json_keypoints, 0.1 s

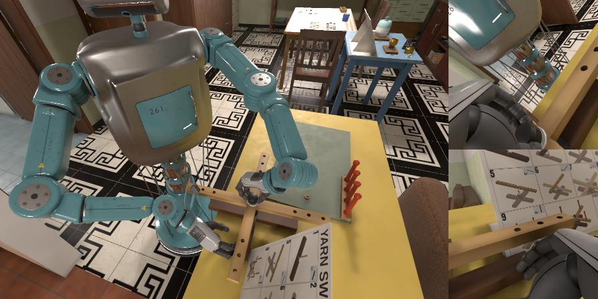R 519 -42 30, 12 68 -72, 99 -17 1, 39, tips 15 20 124, 21 74 125, 4 73 125. L 492 73 107, 0 0 -100, 94 33 0, 23, tips 16 -29 124, 21 -66 125, 4 -67 125. Base. Camera 759 -207 678, -60 41 -69, 59 81 -4
{"right": {"points": [503.8, -124.3, 116.8, 489.6, -37.3, 30.1, 547.7, -47.2, 30.7], "thumb": [15.0, 19.9, 124.4], "index": [20.9, 74.4, 124.7], "middle": [4.1, 73.4, 125.5]}, "left": {"points": [491.8, 73.1, 227.5, 512.0, 80.3, 107.5, 471.4, 66.0, 107.5], "thumb": [15.8, -28.6, 123.7], "index": [21.4, -66.3, 125.0], "middle": [3.9, -66.9, 125.0]}, "base": [0.0, 0.0, 0.000]}

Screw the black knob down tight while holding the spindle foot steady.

{"right": {"points": [504.0, -125.1, 113.3, 489.0, -38.5, 26.4, 547.0, -48.5, 26.4], "thumb": [14.9, 20.1, 124.3], "index": [19.9, 74.3, 125.7], "middle": [4.1, 73.7, 125.8]}, "left": {"points": [492.8, 72.9, 227.2, 513.0, 80.4, 107.2, 472.8, 65.8, 107.2], "thumb": [16.3, -27.9, 123.7], "index": [21.0, -66.9, 125.0], "middle": [4.4, -67.5, 125.0]}, "base": [-0.1, 0.0, 0.000]}
